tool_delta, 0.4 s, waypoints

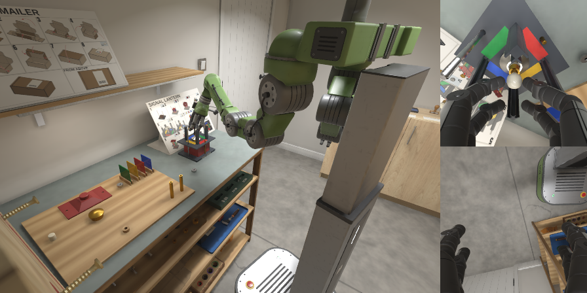R 635 546 1117, 0 100 0, -76 0 -65, 126, tips 18 -74 147, 18 74 147, -18 74 147, -18 -74 147. L -125 486 1091, -37 93 -7, 18 0 -98, 22, tips 19 19 146, 18 -19 147, -18 -20 146, -18 19 147. Base. Camera 635, 1 48 88, 100 -3 0

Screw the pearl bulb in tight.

R500500500500500500500i500500500m500500500 L499498501505500512481t500497500i500506499m500505500r500494499 B500500500
